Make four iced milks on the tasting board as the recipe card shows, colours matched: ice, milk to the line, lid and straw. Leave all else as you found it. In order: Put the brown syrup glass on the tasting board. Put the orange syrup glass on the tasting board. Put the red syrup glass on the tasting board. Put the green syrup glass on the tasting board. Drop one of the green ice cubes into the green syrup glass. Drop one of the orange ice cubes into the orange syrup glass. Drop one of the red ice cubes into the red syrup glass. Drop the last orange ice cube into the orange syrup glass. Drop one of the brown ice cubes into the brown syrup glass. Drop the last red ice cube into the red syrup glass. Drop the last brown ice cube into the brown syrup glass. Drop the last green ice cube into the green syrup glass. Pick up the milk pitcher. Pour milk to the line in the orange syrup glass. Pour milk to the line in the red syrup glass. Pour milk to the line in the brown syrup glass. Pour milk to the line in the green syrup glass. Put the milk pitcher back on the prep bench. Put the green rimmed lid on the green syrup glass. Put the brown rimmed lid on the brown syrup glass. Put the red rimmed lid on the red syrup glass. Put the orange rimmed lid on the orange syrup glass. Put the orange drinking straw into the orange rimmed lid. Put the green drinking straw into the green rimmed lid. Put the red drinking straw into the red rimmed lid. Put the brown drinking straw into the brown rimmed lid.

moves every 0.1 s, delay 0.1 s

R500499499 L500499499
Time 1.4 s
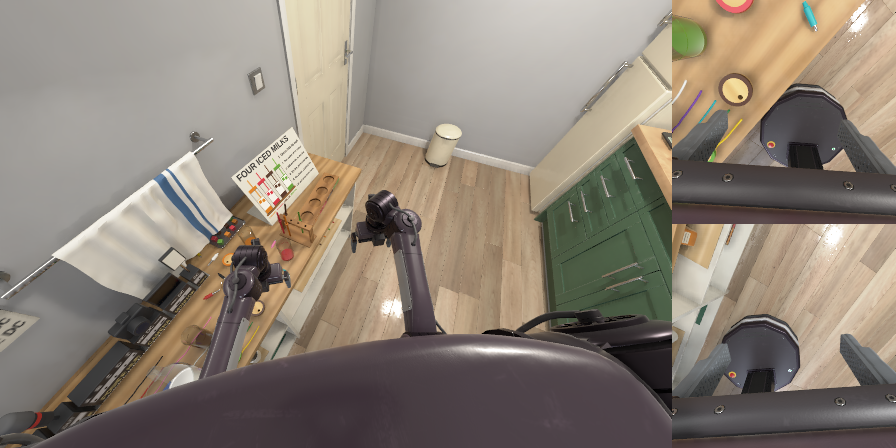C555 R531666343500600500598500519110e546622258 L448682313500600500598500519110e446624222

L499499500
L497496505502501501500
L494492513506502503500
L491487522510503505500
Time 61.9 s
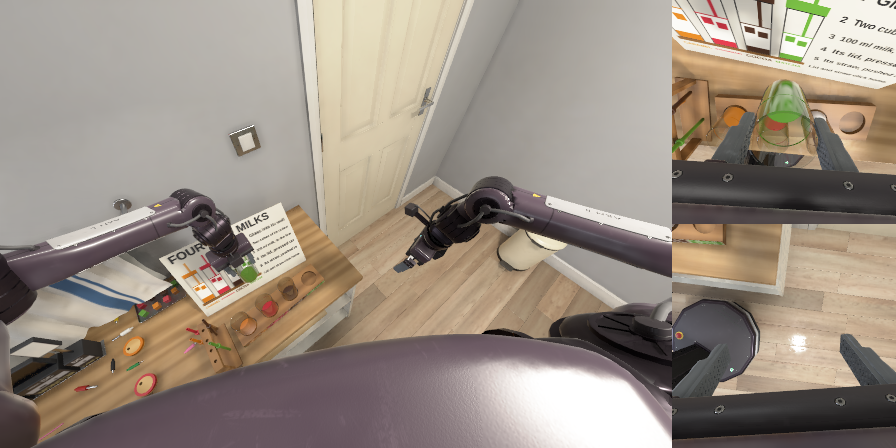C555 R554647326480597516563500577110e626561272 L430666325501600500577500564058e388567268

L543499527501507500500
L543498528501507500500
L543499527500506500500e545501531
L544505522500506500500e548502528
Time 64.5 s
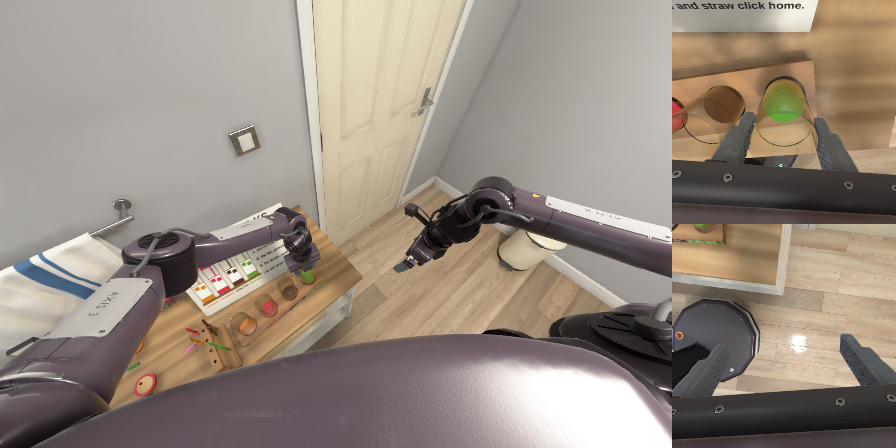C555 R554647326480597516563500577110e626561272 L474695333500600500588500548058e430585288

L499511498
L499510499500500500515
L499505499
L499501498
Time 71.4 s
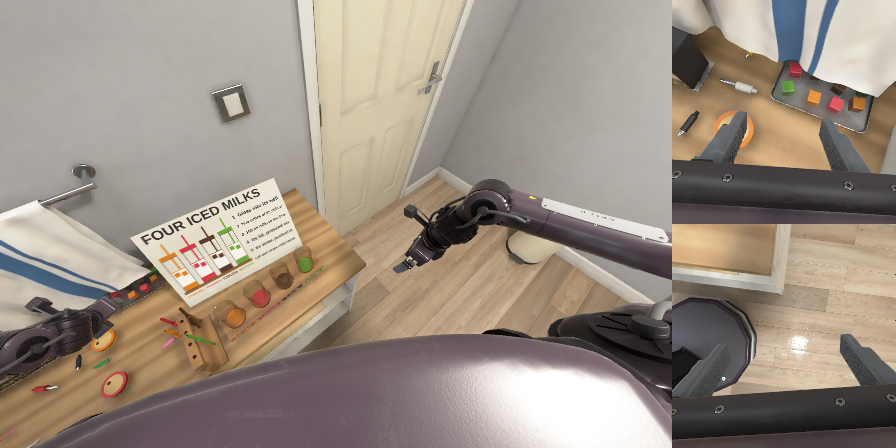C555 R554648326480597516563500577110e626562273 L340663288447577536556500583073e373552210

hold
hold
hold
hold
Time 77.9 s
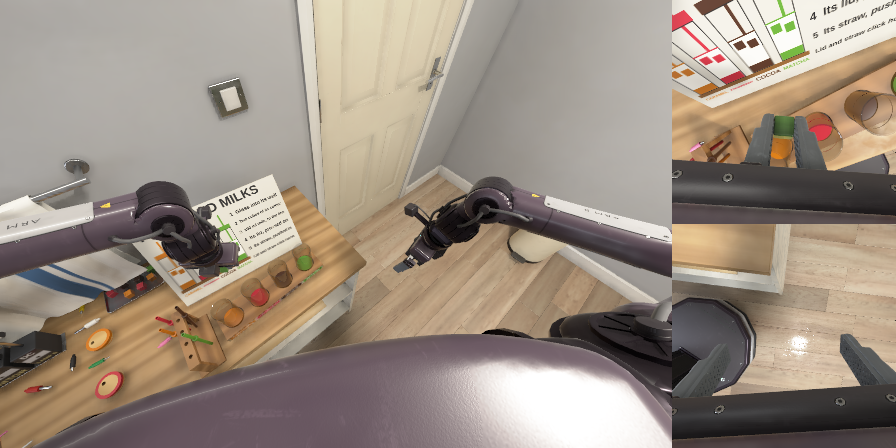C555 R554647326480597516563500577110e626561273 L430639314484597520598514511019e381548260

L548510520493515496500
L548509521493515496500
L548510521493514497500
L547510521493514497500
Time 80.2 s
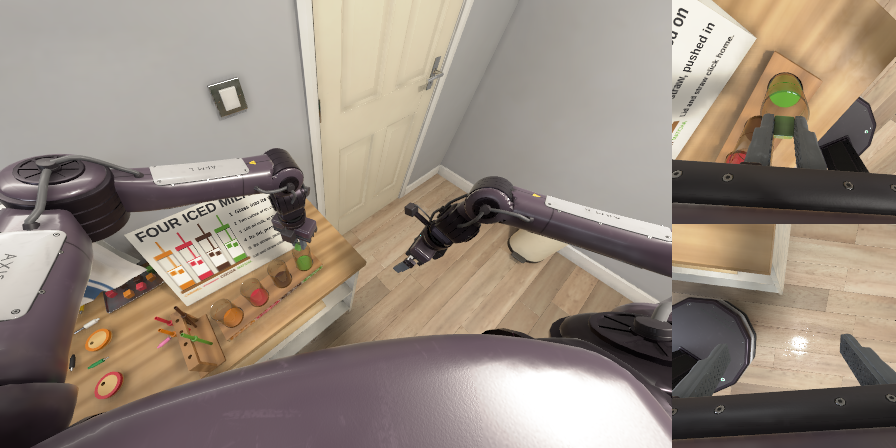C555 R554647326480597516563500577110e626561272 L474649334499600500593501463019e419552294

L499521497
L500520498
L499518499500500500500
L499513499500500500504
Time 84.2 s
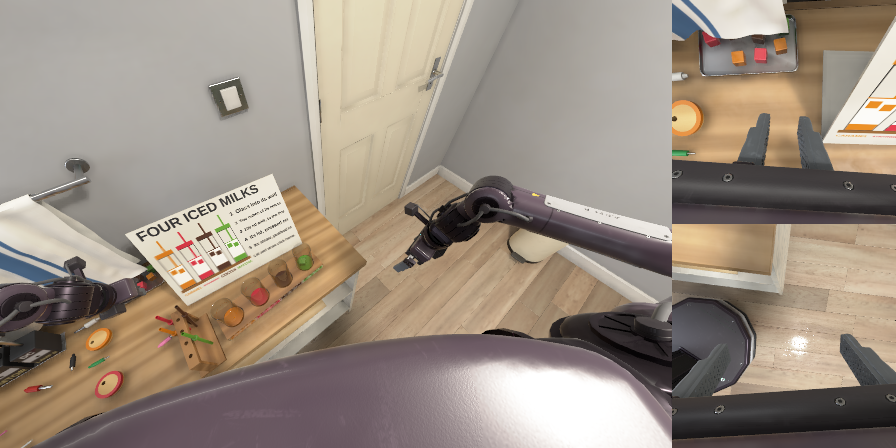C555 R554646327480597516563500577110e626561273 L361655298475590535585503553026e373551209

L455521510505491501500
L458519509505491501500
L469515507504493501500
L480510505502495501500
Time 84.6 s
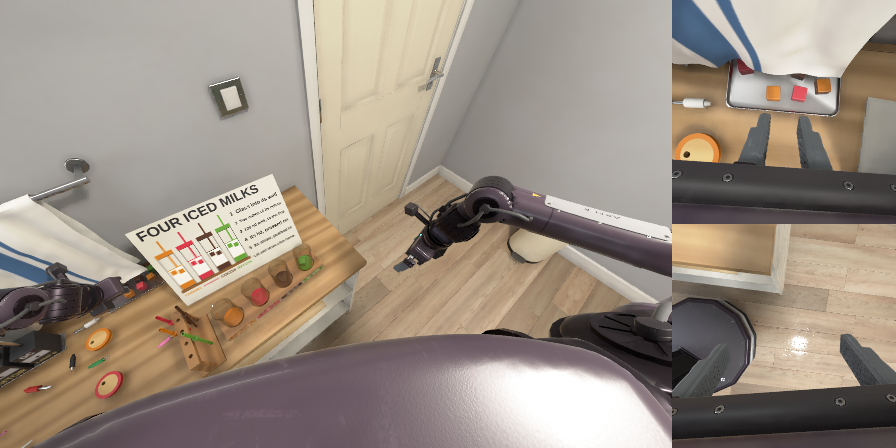C555 R554646326480597516563500577110e626561273 L341664302469588537577501564026e372553218

L491504502
L498500501501499500500
hold
hold
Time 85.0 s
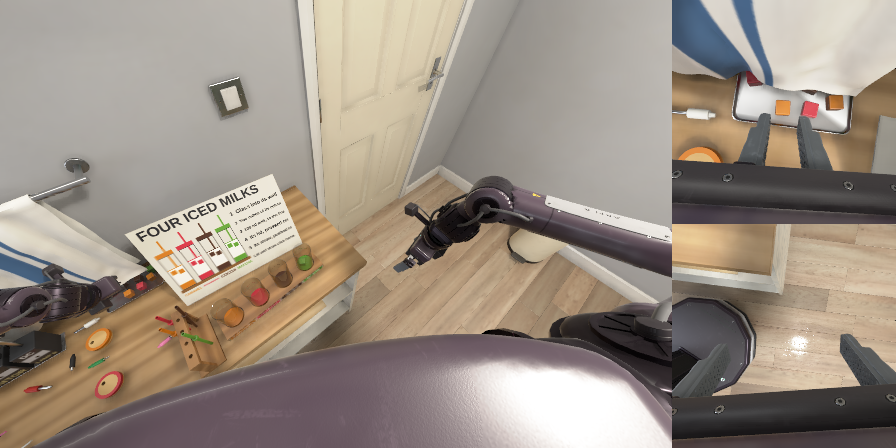C555 R554646326480597516563500577110e626561273 L337666303467587537574500567026e372554223

hold
hold
L502499499
L503499499
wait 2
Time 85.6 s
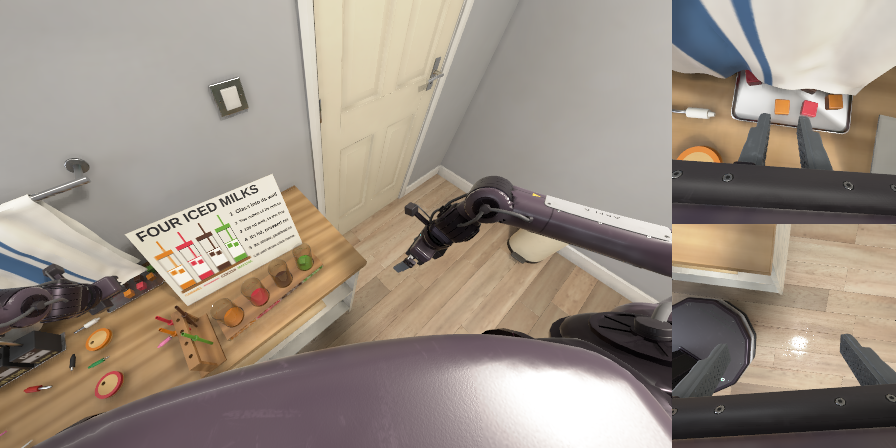C555 R554647326480597516563500577110e626561273 L338667303467587537575500567026e372554223

L501499499
hold
L499502501
L495508506
L492514510
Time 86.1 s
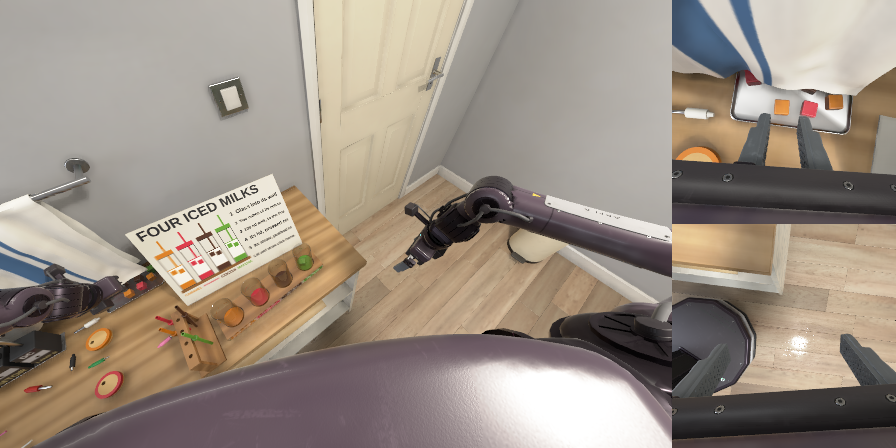C555 R554646326480597516563500577110e626561273 L337668304467587537575500567026e372554223

L490517512
L492518509
L496518504
L499517500
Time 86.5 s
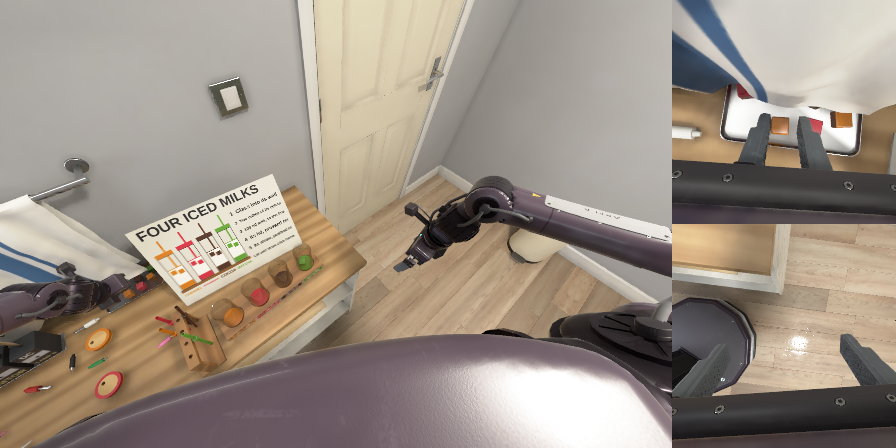C555 R554647326480597516563500577110e626561273 L333676308467587537575500567026e373558233

L501514499
L501509500
hold
L501500500
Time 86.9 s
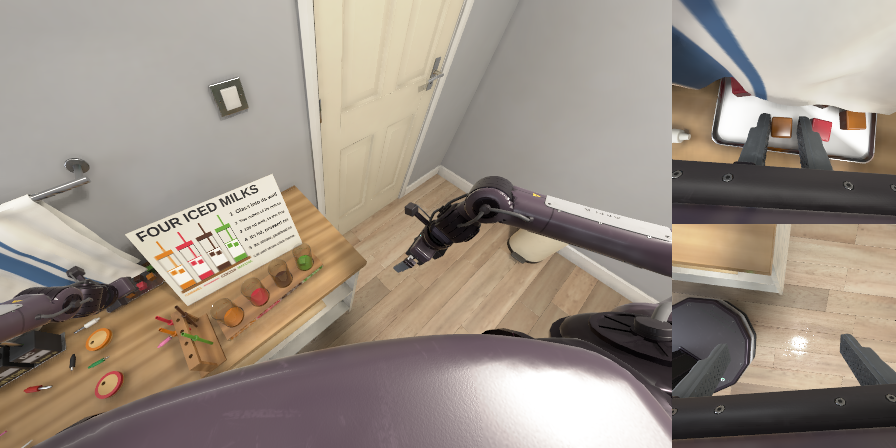C555 R554646326480597516563500577110e626561273 L333682308467587537575500567026e374562238

hold
L501499498500500500497
hold
hold
hold
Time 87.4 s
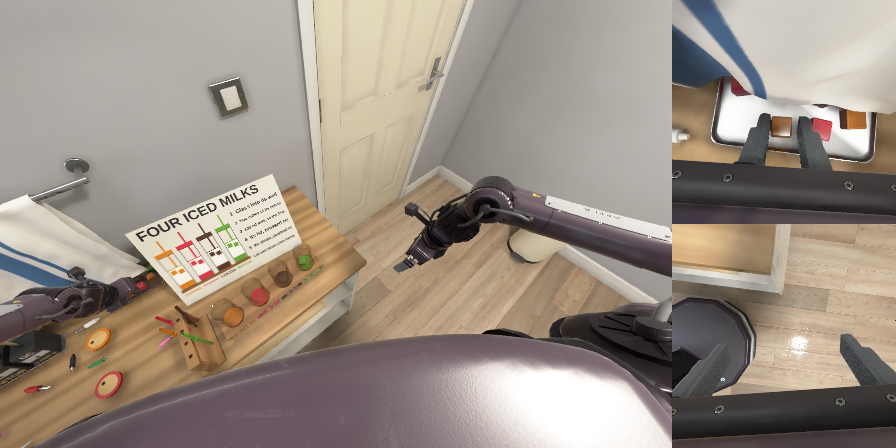C555 R554646326480597516563500577110e626561273 L333682308467587537575500567026e374562238

L501499500500500500497
hold
L500499499500500500497
L500499499
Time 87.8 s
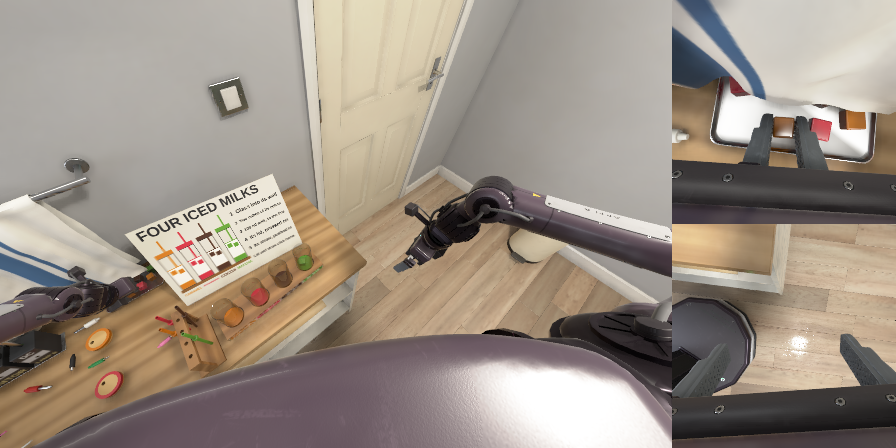C555 R554646326480597516563500577110e626561273 L333682308467587537575500567021e374562238

L501499499500500500497
hold
hold
hold
L502487498
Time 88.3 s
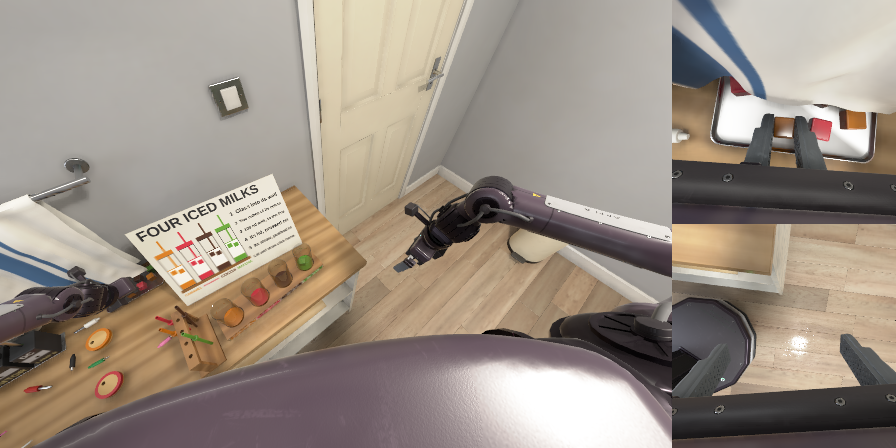C555 R554646326480597516563500577110e626561273 L333682308467587537575500567019e374562238

L503475497
L506467496500501500500
L512464495499502500500
L520460494497503499500
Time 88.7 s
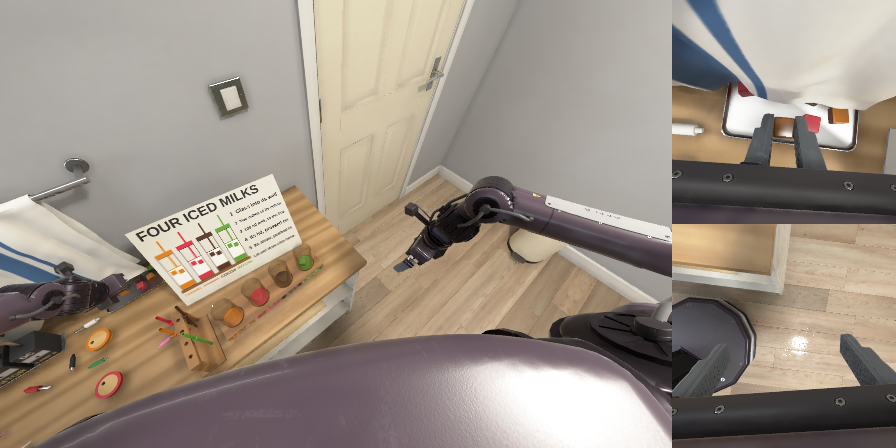C555 R554646326480597516563500577110e626561273 L335671307468587537575500566019e372557231

L527458495496504498500
L531458495495505498500
L532458494495505497500
L532458493495505497500
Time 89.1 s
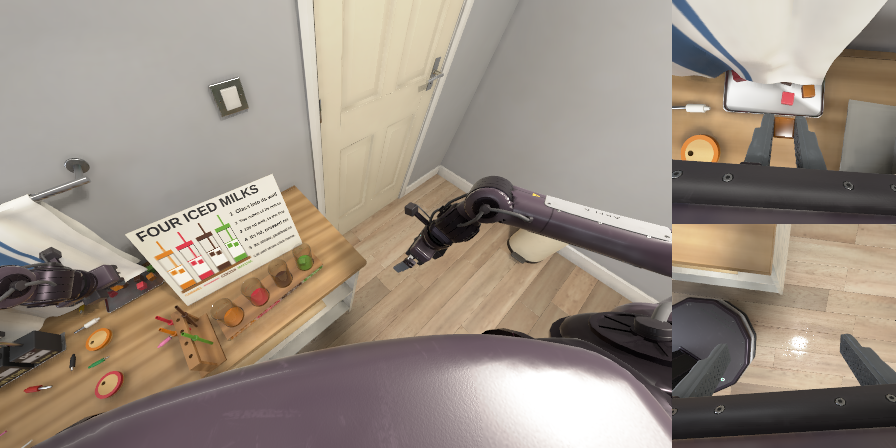C555 R554647326480597516563500577110e626561273 L347653305472590534579502561019e372552218

L534460493495505497500
L539466492494506497500
L544473491493507497500
L549483490492508496500
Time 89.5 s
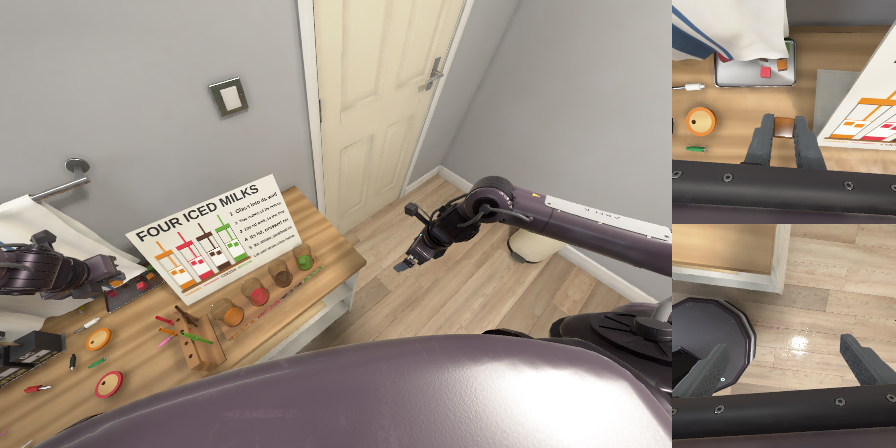C555 R554646326480597516563500577110e626561273 L362637302479593529585503553019e373550211

L552491490492508496500
L554497489491508496500
L554500488491509495500
L554504488492509495500
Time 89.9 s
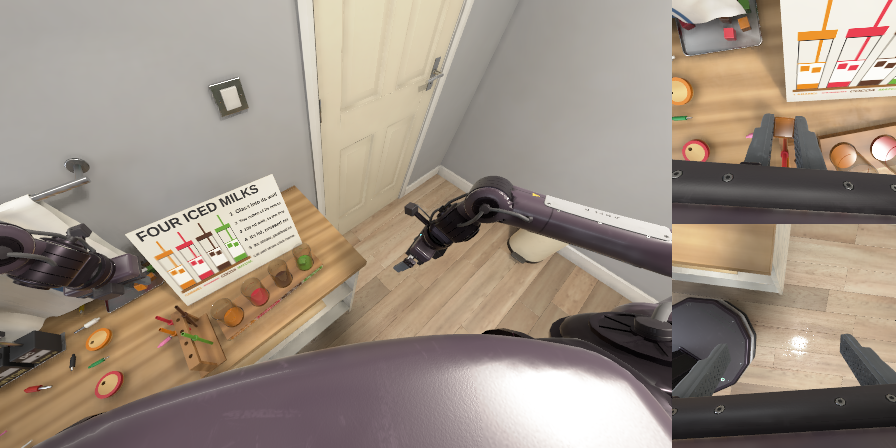C555 R554647326480597516563500577110e626561273 L385633298487597519591504542019e372550215

L553508488492508496500
L551514488492508496500e499500536
L549519489492508496500e502501538
L544522490493507496500e504502538
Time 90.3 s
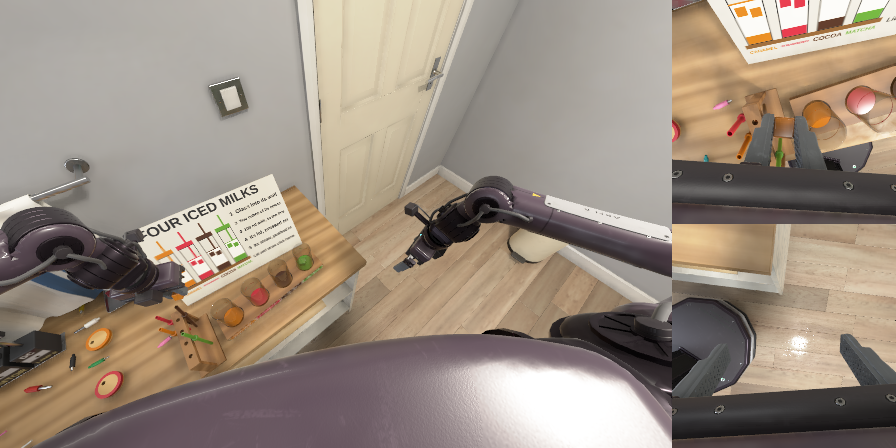C555 R554647326480597516563500577110e626561273 L407638293495599509595502530019e371550226

L540525490494506496500
L530519493496505497500
L521513494497504498500
L510506496
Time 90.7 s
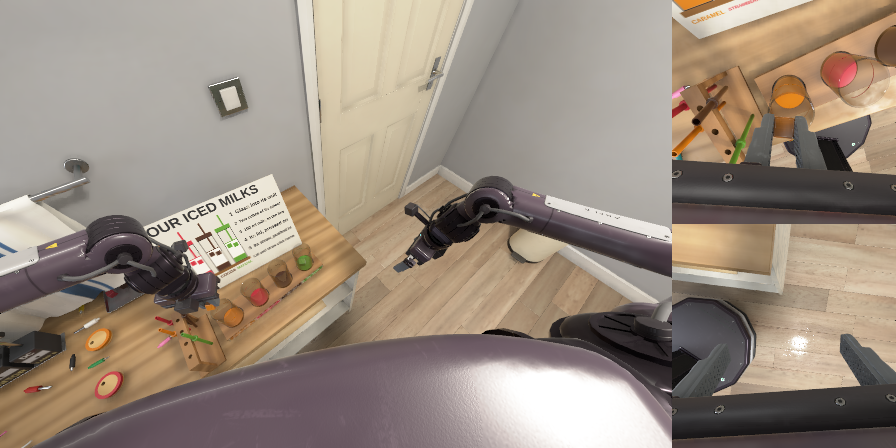C555 R554647326480597516563500577110e626561273 L423647290500600501598500521019e373552240

hold
L500499499
hold
hold
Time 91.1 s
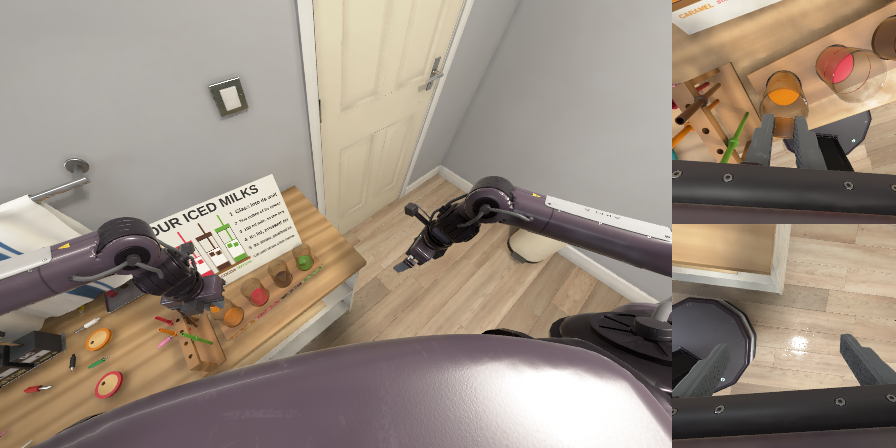C555 R554647326480597516563500577110e626561273 L424648289500600500598500520019e374553243

hold
hold
L499499500
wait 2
L500500499
hold
L500505498
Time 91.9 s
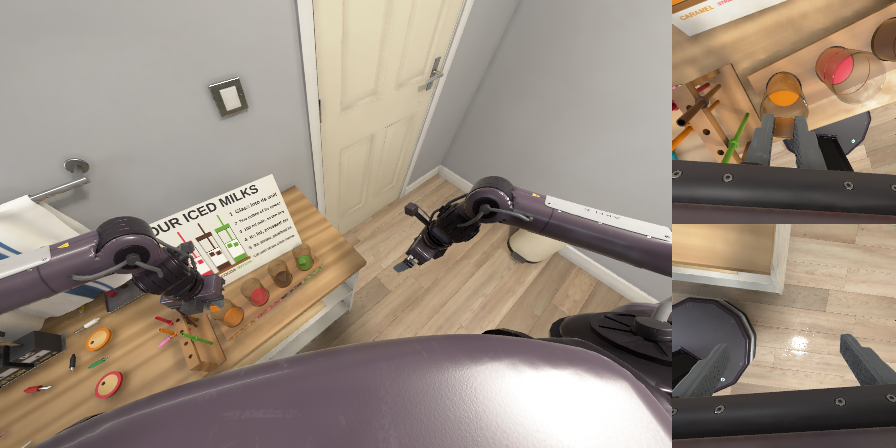C555 R554647326480597516563500577110e626561273 L424648290500600500598500520019e374553243

L501514498
L501520498500499501500
L500521498
L500520498500500500500
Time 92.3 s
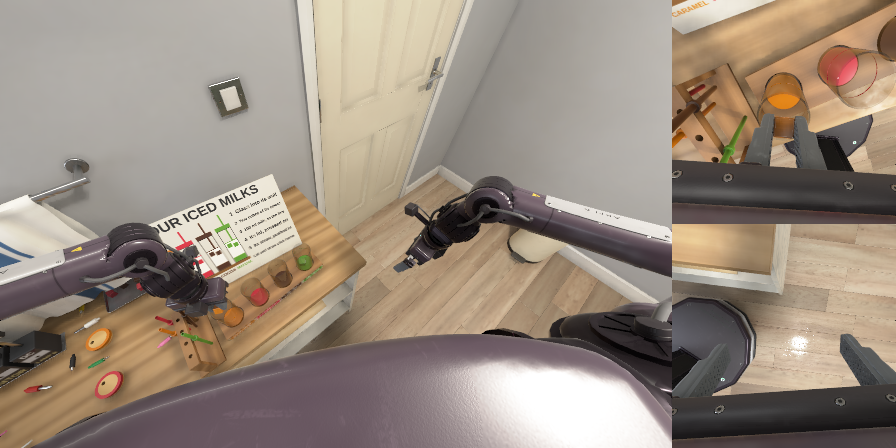C555 R554647326480597516563500577110e626561273 L424654289500600500598500521019e374555245

L500519499
L500513499500500500504
L500505499
hold
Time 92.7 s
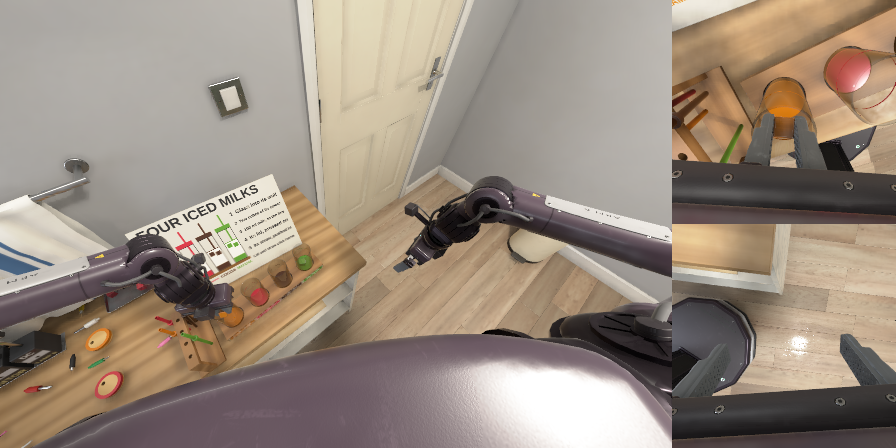C555 R554647326480597516563500577110e626561273 L424662289500600499598501521019e375558247

hold
hold
hold
hold
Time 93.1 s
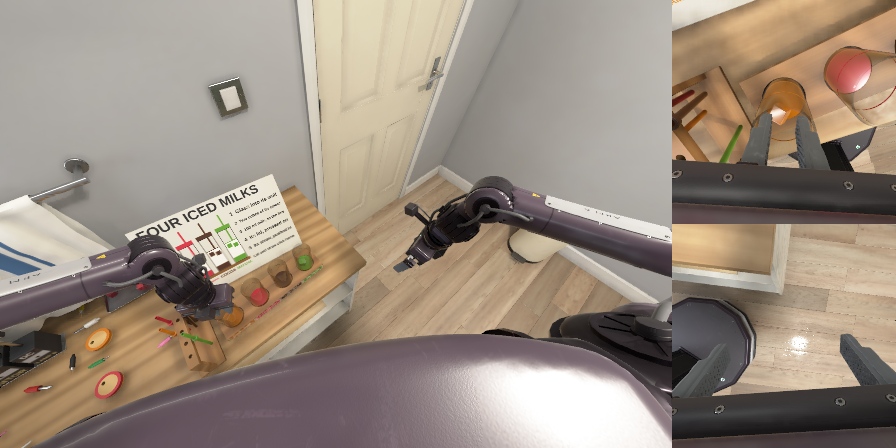C555 R554647326480597516563500577110e626561273 L424662289500600499598501521023e375558247

hold
hold
hold
L500489499
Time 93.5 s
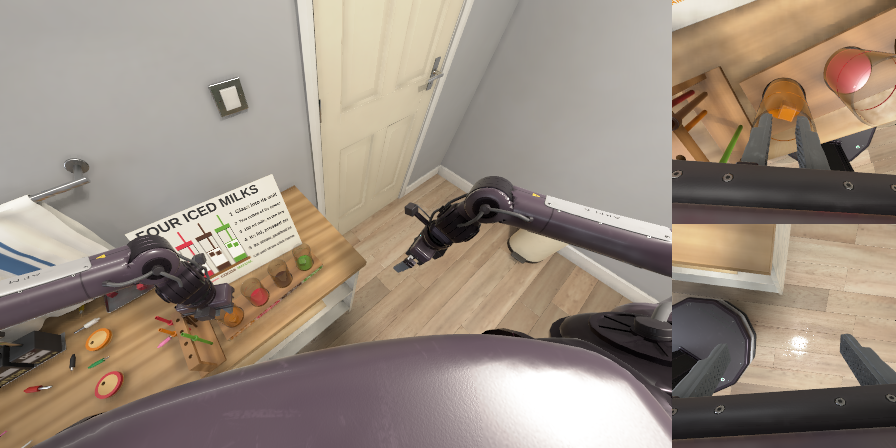C555 R554647326480597516563500577110e626561273 L424662289500600499598501521023e375558247

L499478499
L495472500501499500500
L487473501503498501500
L472486505505497502500
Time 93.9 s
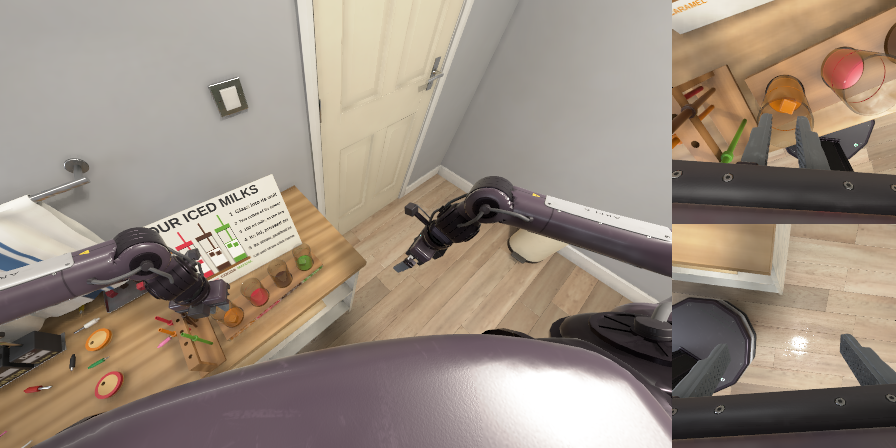C555 R554647326480597516563500577110e626561273 L423654289500600500598500521023e374555243

L460501508507495503500
L453509510508494503500
L452511510508494503504
L451511511509493504500
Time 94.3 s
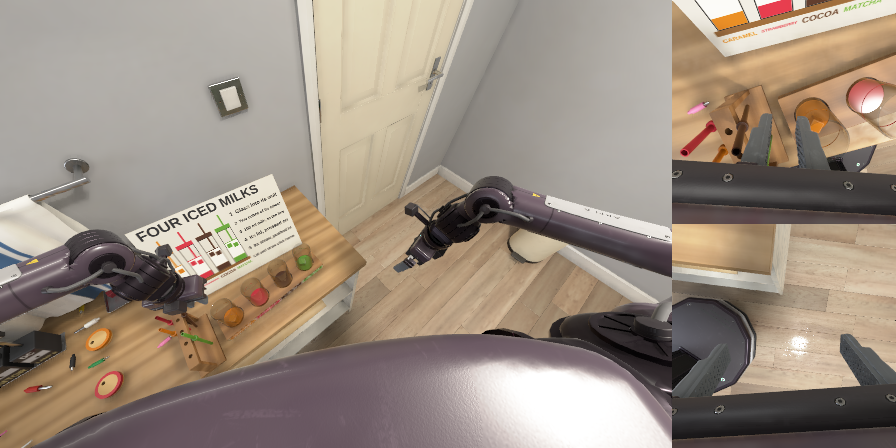C555 R554647326480597516563500577110e626561273 L408652293496599510596502528023e372553231

L452511510509493504500
L453510510509494504500
L452510510509494504505
L452510510509493503500
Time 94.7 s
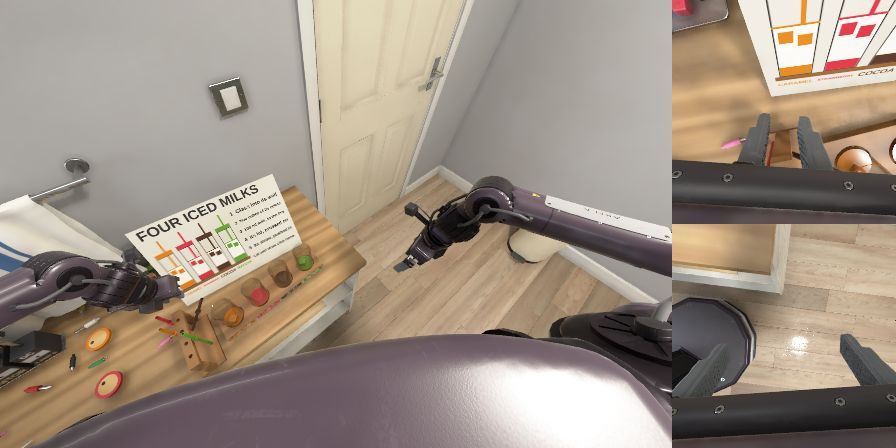C555 R554647326480597516563500577110e626561273 L387658298488597521593503538027e372553222

L452510510509493503497
L452510510509494504500
L453510510509494504500
L456510510509494503508
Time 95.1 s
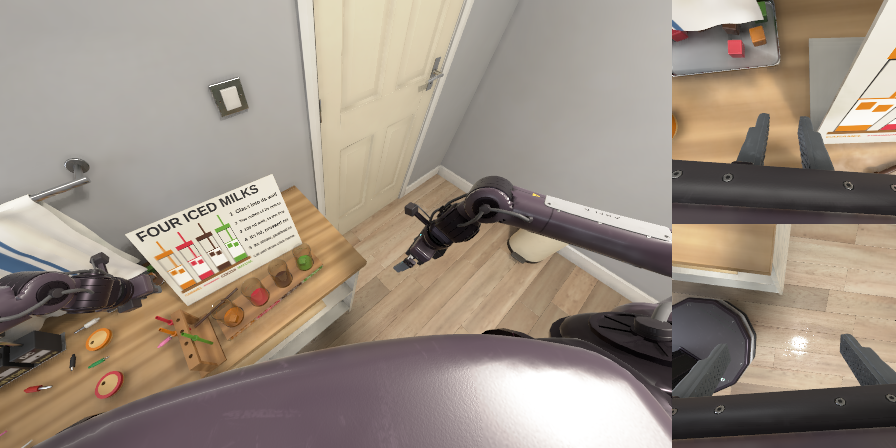C555 R554647326480597516563500577110e626561273 L365663302481593532588502547028e372553219

L460509509508494503500
L469506507506495503500e499503511
L480504505504497502500e500501510
L491500503503499501500e500501505
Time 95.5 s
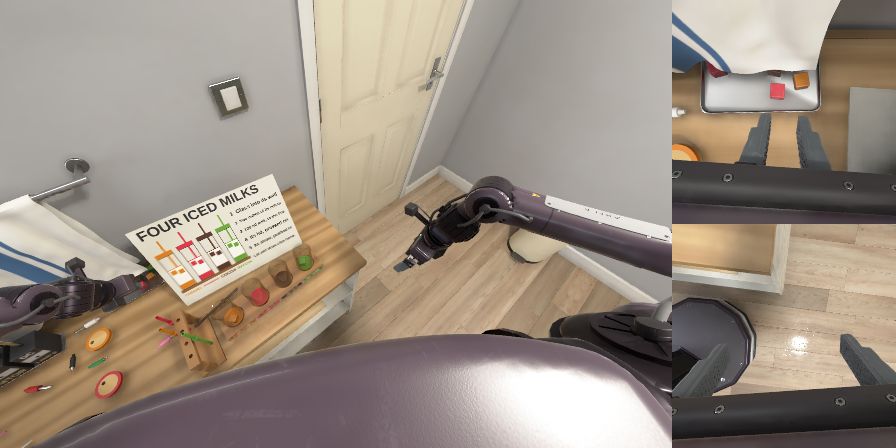C555 R554647326480597516563500577110e626561273 L347667306473588540584500555026e372555222

L498500499e500501501
Le500501501
hold
hold
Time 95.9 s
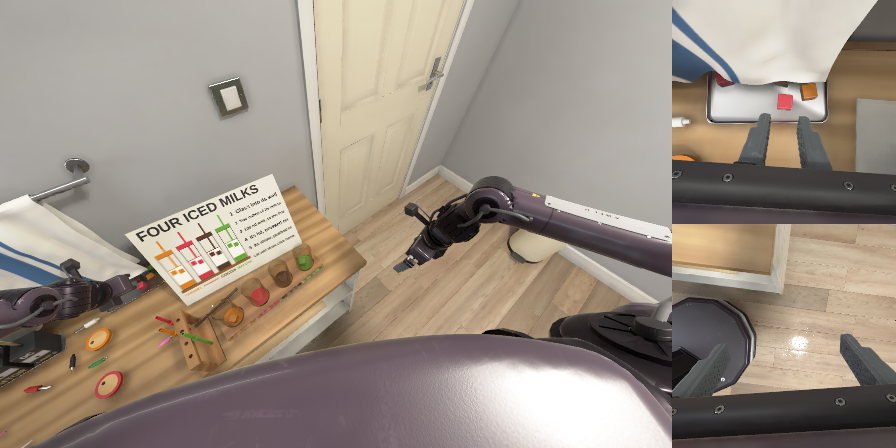C555 R554646326480597516563500577110e626561273 L344667307472586542583500556026e372555223

hold
hold
hold
L502499499
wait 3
L498505504
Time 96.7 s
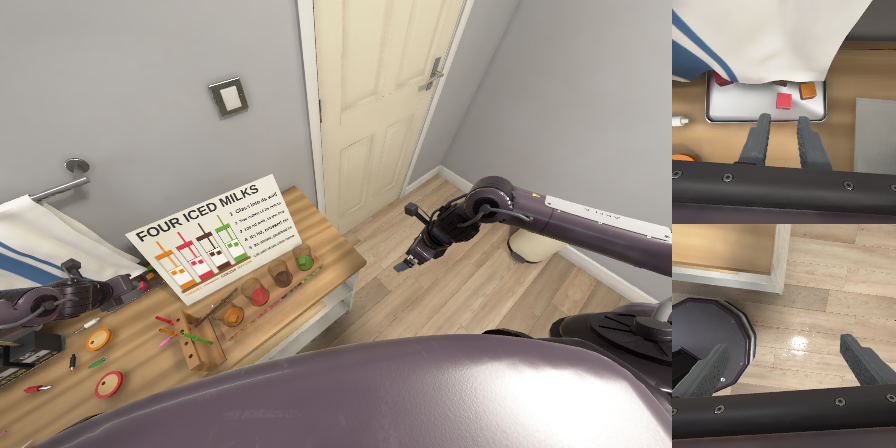C555 R554646326480597516563500577110e626561273 L344667307472586542583500556026e372555223

L494511509
L493516513
L492517514
L495518508
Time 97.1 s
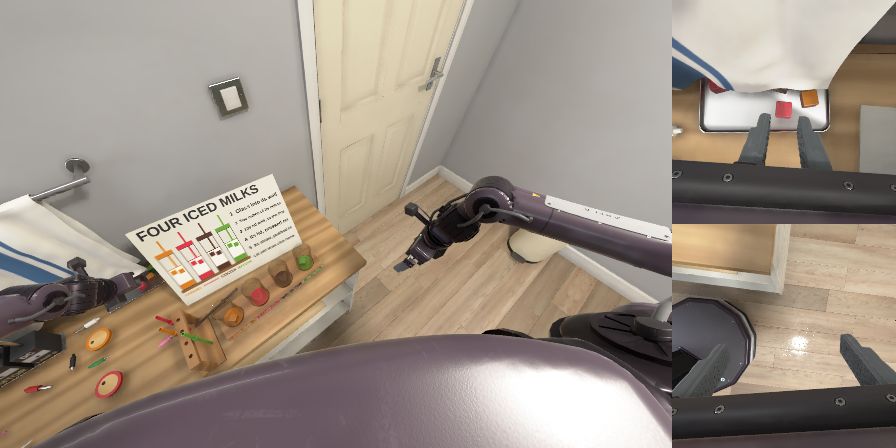C555 R554647326480597516563500577110e626561273 L342672311472586542583500556026e372558229

L498517503e504508519
L500515499
L500511500
L501507498
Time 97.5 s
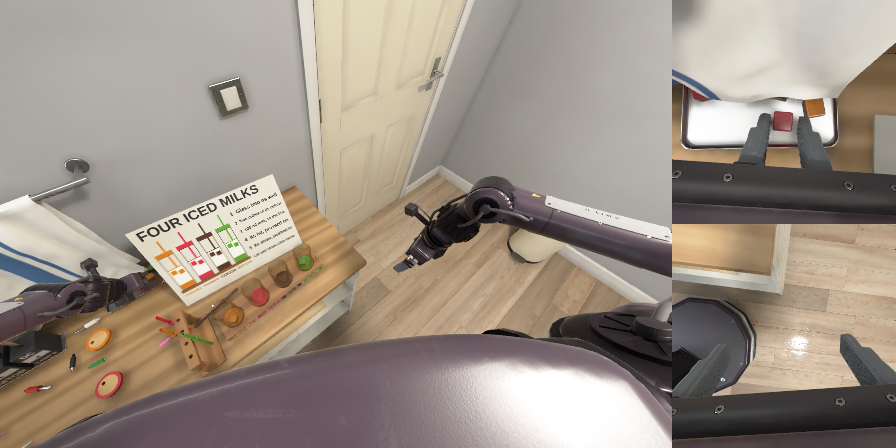C555 R554647326480597516563500577110e626561273 L340680313472586542583500556026e374562236

hold
hold
L501499499500500500497
hold
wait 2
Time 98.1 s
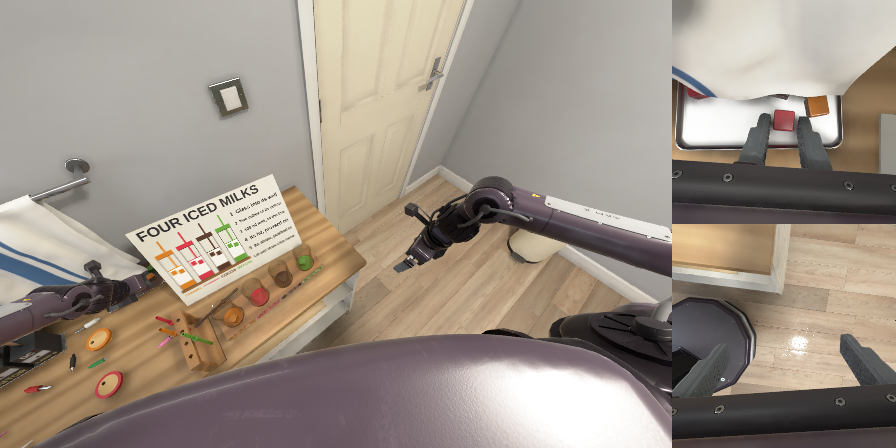C555 R554647326480597516563500577110e626561273 L340682313472587542583500556026e374563238

L501499499500500500497
hold
L501499499500500500497
hold
L500499500500500500497
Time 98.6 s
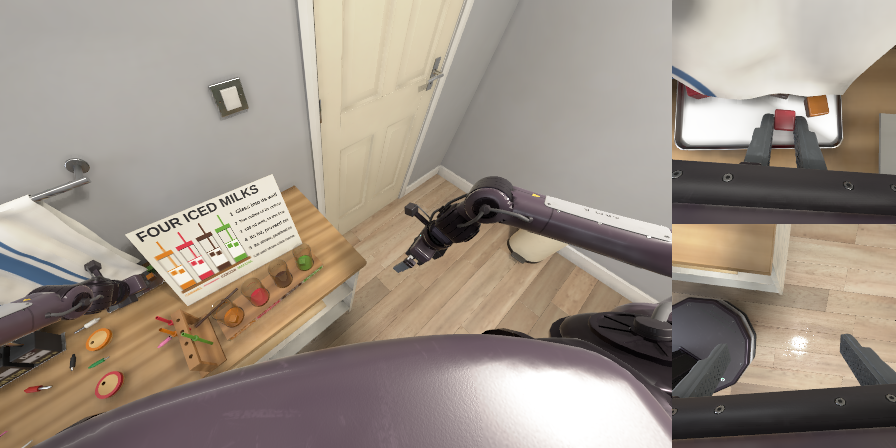C555 R554647326480597516563500577110e626561273 L341682313472587542583500556020e374563238

hold
L501499499
hold
hold
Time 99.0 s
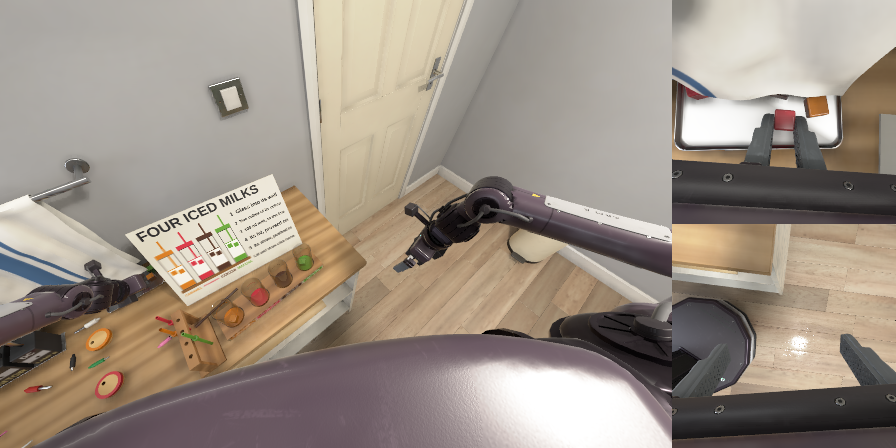C555 R554647326480597516563500577110e626561273 L341682313473587542583500556019e374563238

L501488498
L503476497
L506468496
L512465496499501500500
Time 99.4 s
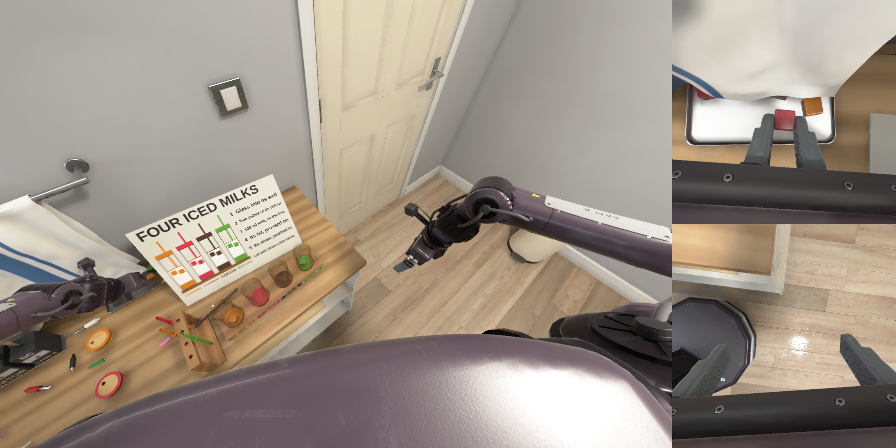C555 R554647326480597516563500577110e626561273 L341676312472587542583500556019e373560234

L520462497497503499500
L528461498496504499500
L531460497495504499500
L532460497495505498500
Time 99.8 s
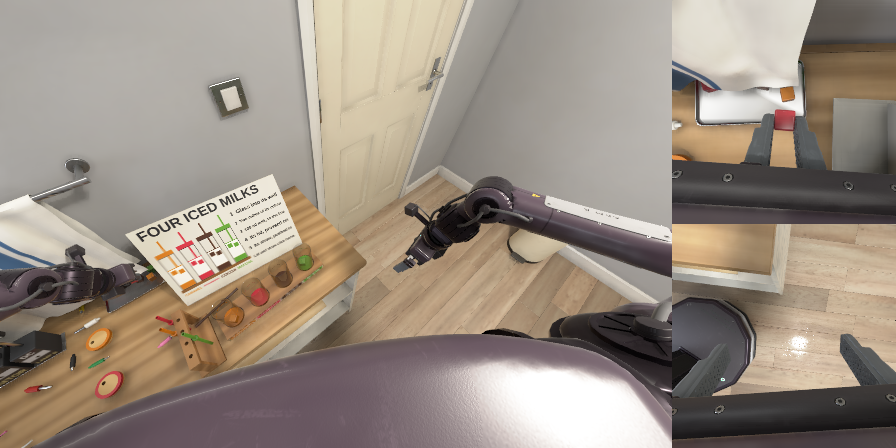C555 R554647326480597516563500577110e626561273 L351659311475589539585501552019e372554223

L533460497495505498500
L534461497495505498500
L537465497494505498500
L541470497493506498500
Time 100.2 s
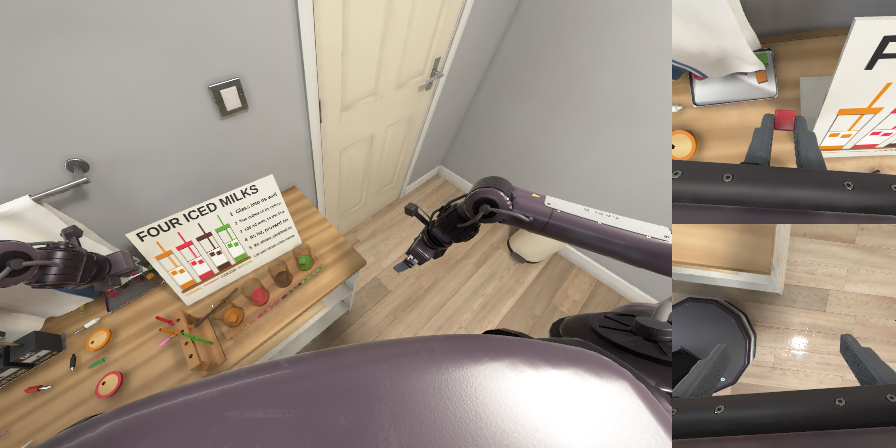C555 R554647326480597516563500577110e626561273 L365642310480592534589502545019e372551217

L546478496493507498500
L550486496493507498500
L552493496492507497500
L553498495492507497500e500496534
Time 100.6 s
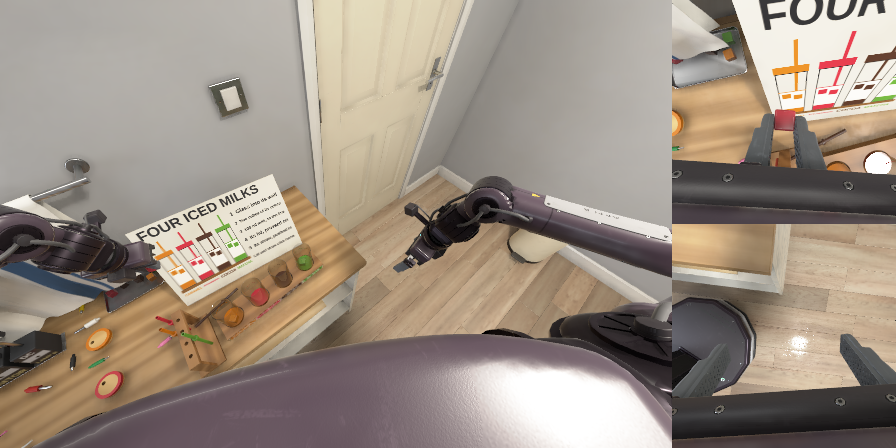C555 R554647326480597516563500577110e626561273 L385633309486595526593504535019e372550221

L552501495492507497500e501495537
L551502495492508498500e504498539
L551505494492508498500e507501541
L551509495493507497500e510500542
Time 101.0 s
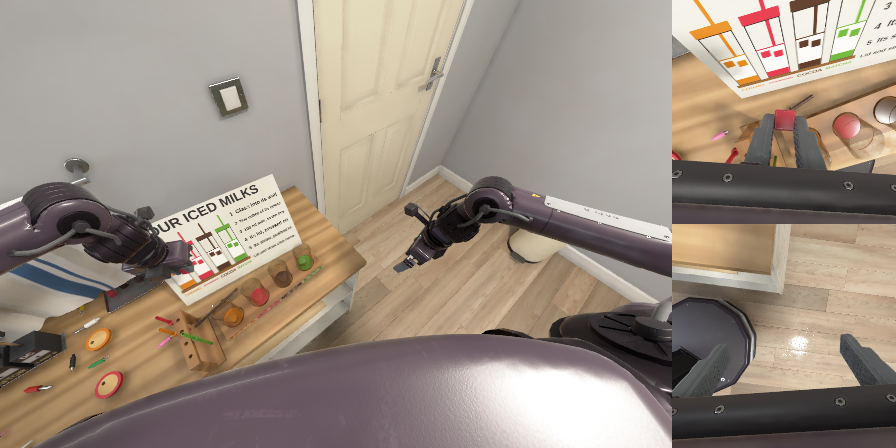C555 R554647326480597516563500577110e626561273 L408634307492598516597504524019e372549236

L549516495493507497500
L547520495493507497500
L543522495493507498500
L539522495494506498500
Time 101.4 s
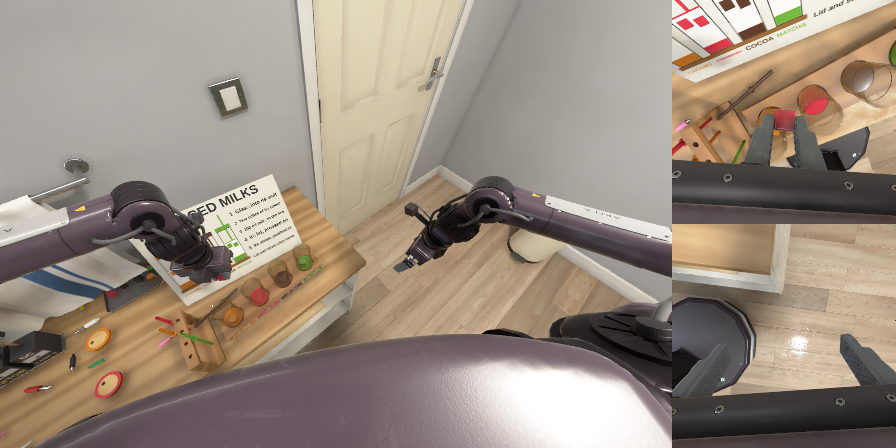C555 R554647326480597516563500577110e626561273 L429642306497600506599502513019e377550254

L530518496496504498500
L520511497498503498500
L510505498
hold
